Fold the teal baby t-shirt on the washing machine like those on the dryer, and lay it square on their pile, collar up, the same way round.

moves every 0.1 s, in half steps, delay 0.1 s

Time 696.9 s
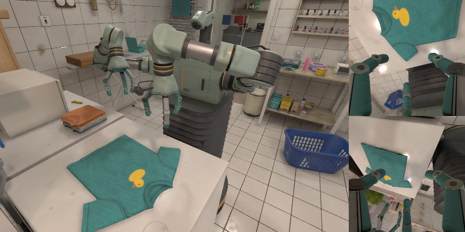C531 R447579438515591461584509554088t500443647i543525647m457525647e404562508 L496578384500600501405500530087t500557647i542476647m458476647e564534375

R502532440510490508500t500508500i490494500m510494500 L504534468498464500500t500492500i490506500m510506500
R502534440512490508500t500508500i490494500m510494500 L504538468498462500500t500492500i490505500m509505500
R502536440512490508500t500511500i495497500m505497500 L504540468498462500500t500489500i495503500m505503500
R502538442512490508500t500512500i496498500m504498500 L504540470500460500500t500488500i496502500m504502500
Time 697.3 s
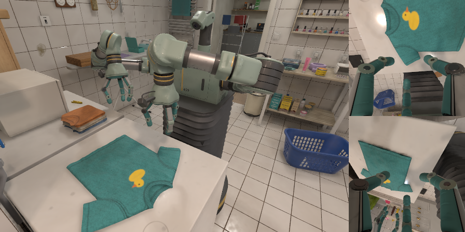C531 R447585429514594468581508558064t500453647i532518647m468518647e406562498 L496584379501600500401501511064t500547647i531482647m469482647e565538373

R500538446512490508500t500512500 L504540470500460500500t500488500
R500540448512490508500t500505499i490494497m510494497 L504540472500460502500t500494498i490506497m510506497
R500540452512490508500t500503500i499499500m501499500 L504542474500458502500t500497500i499500500m501500500
R502540454512490508500t500506499i493496498m507496498 L504542476500458502500t500498500
